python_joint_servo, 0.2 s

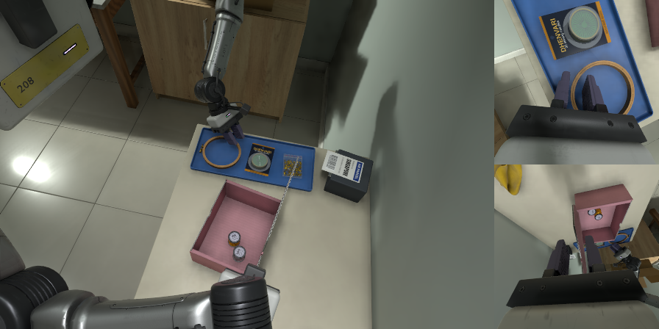R joints 63 26 -47 70 74 -99 -61, 644 -194 259, -2 34 -94, -100 -7 0, 30. L joints 64 57 -120 120 -4 -49 -85, 409 249 38, 62 -18 -77, -28 -96 0, 24. Torso joints 418. Base. Camera 650 -309 856, -17 50 -85, 90 42 7
right.servo_j([1.106, 0.460, -0.812, 1.215, 1.287, -1.720, -1.069])
right.gripper.move(0.030)
left.servo_j([1.123, 1.001, -2.087, 2.101, -0.064, -0.864, -1.486])
left.gripper.move(0.024)
torso.move(0.418)
base.move(0.000, 0.000, 0.000)

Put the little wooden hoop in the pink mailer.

left.servo_j([1.102, 0.990, -2.083, 2.079, -0.083, -0.858, -1.472])
